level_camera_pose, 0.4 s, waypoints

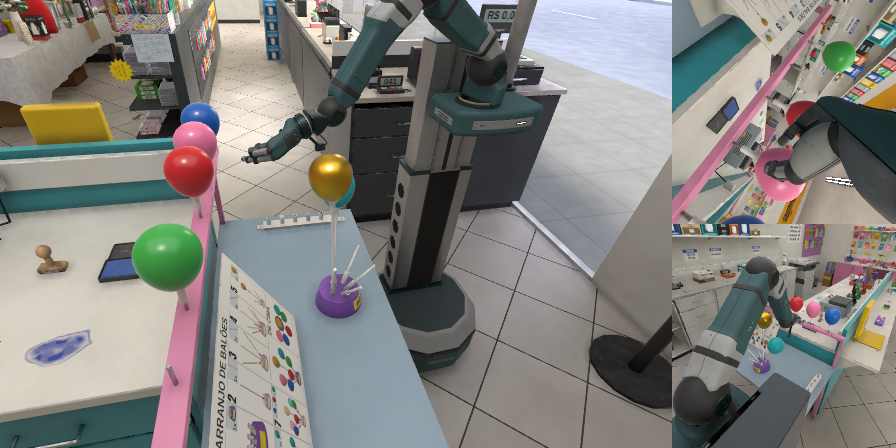R -209 420 845, -92 34 20, -20 5 -98, 15, tips 15 26 125, 15 68 125, 6 43 74. Base. Camera 673, 2 60 80, 100 -3 0
R448605461408534520480505402015t500500500i500500500m500500500 B500500500

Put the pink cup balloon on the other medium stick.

R425618456406526521478500402015m500500499
